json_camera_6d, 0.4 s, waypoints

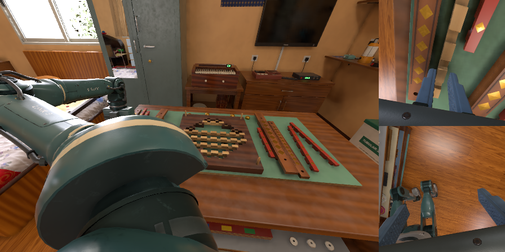R 427 219 -161, 0 82 57, 41 52 -75, 110. L -289 36 632, -2 91 41, 99 6 -9, 20. Base. Head 66 35. Camera 1230, 0 -82 -57
{"right": {"position": [0.427, 0.219, -0.161], "rotation": [0.912, -0.234, 0.336, 0.409, 0.521, -0.749], "gripper": 0.110}, "left": {"position": [-0.289, 0.036, 0.632], "rotation": [0.102, -0.407, 0.908, 0.995, 0.057, -0.086], "gripper": 0.020}, "base": [0.000, 0.000, 0.000], "head": [1.149, 0.607]}

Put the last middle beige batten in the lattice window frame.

{"right": {"position": [0.427, 0.219, -0.161], "rotation": [0.912, -0.234, 0.336, 0.409, 0.521, -0.749], "gripper": 0.110}, "left": {"position": [-0.290, 0.046, 0.636], "rotation": [0.103, -0.408, 0.907, 0.995, 0.057, -0.087], "gripper": 0.020}, "base": [0.000, 0.000, 0.000], "head": [1.149, 0.607]}
